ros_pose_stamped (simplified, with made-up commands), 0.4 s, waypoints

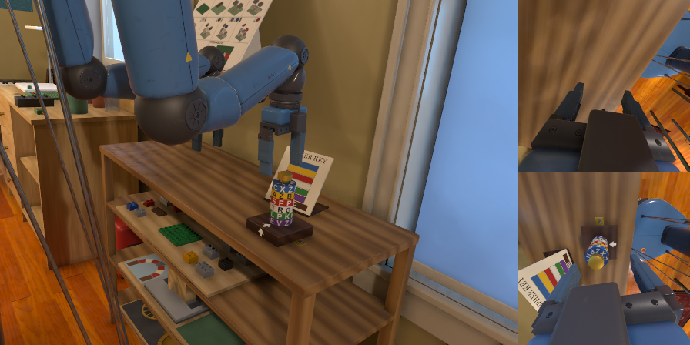R 454 -105 166, 4 -1 -100, -99 -16 -4, 94. L 470 215 131, 0 0 -100, -97 -25 0, 72. Base. Camera -98 -678 399, 62 72 -31, 77 -63 8
right_pose: {position: {x: 0.4540, y: -0.1050, z: 0.1664}, orientation: {x: -0.763, y: 0.646, z: -0.020, w: 0.007}}
right_gripper: {position: 0.0936}
left_pose: {position: {x: 0.4695, y: 0.2149, z: 0.1315}, orientation: {x: 0.790, y: -0.613, z: 0.000, w: 0.001}}
left_gripper: {position: 0.0722}
base: {forward: 0.0000, left: 0.0000, turn_left: 0.000}

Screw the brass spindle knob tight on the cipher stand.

right_pose: {position: {x: 0.4200, y: -0.1108, z: 0.1844}, orientation: {x: -0.884, y: 0.464, z: -0.053, w: 0.008}}
left_pose: {position: {x: 0.4695, y: 0.2150, z: 0.1317}, orientation: {x: 0.790, y: -0.613, z: -0.001, w: 0.000}}
base: {forward: 0.0001, left: -0.0001, turn_left: 0.000}
